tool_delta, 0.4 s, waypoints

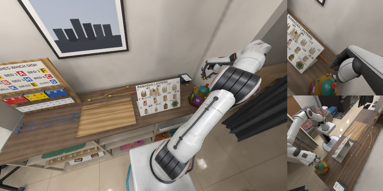R 499 469 631, -4 100 3, -48 -4 87, 7, tips 21 51 177, 35 80 179, 9 78 177, -15 61 80, -31 59 72. Base. Head -15 48. Camera 1597, 0 74 67, 100 0 0

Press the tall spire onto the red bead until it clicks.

R426476535500498508493t504516495i497488495m500495498r500500500l501499500 E500500
